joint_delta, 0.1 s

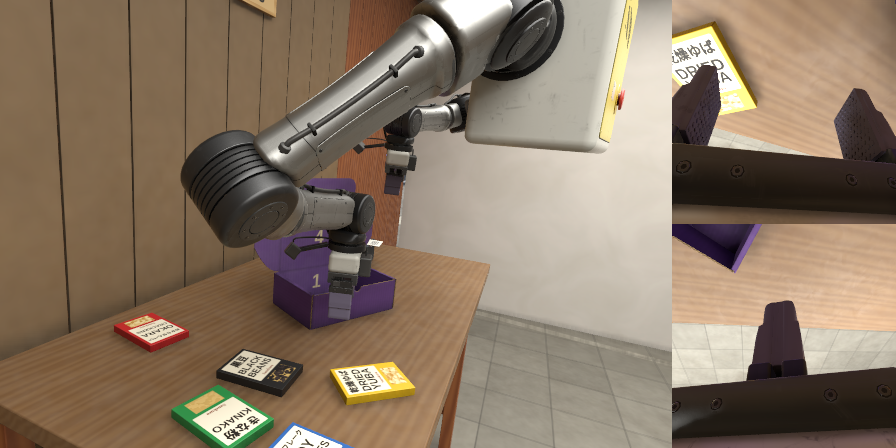R joints 76 47 -97 134 65 -88 60, 364 -177 294, 9 -7 -99, 48 -87 11, 0. L joints 38 45 -90 125 38 -82 112, 272 159 115, 1 0 -100, 48 -88 1, 94. Torso joints 504. Base. Camera -136 803 424, 55 -81 -21, -82 -57 8

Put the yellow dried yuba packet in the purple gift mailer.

R542495512505538483412500 L452532501542457491606500
